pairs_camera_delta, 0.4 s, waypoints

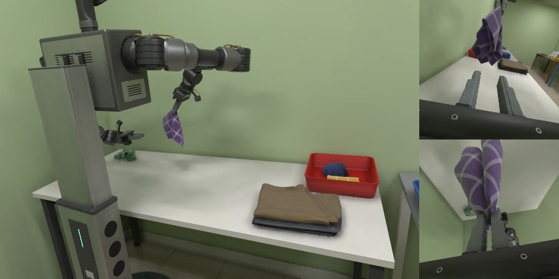R -180 -149 1489, -48 77 43, -32 31 -90, 8. L -382 -19 1609, 94 -4 -35, -32 31 -90, 28. Base. Camera 636, -8 -95 -30

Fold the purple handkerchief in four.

R: position x=+0 y=+0 z=+0 rotation rx=-0.3 ry=-0.6 rz=-0.8 grip=-3 | L: position x=+0 y=+0 z=+0 rotation rx=+0.0 ry=-0.1 rz=+0.0 | base forward=+0 left=+0 turn_left=-0.1
